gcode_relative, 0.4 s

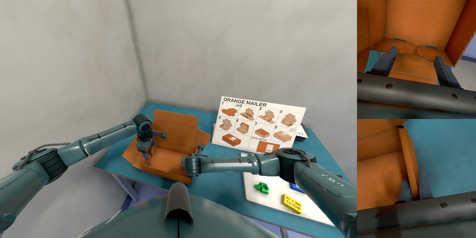R 420 -80 35, 48 -12 -87, -27 -96 -1, 10. L 467 150 82, 1 0 -100, -97 26 -1, 71. Base. Head 0 42. Camera 109 -1 630, 75 0 -67, 0 -100 0

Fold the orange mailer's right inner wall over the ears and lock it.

T1 G91 G1 X-0.2 Y0.6 Z-19.0 A0.0 B-0.1 C0.2 S8.8
T2 G91 G1 X0.0 Y0.0 Z0.0 A0.0 B0.0 C0.0 S71.8
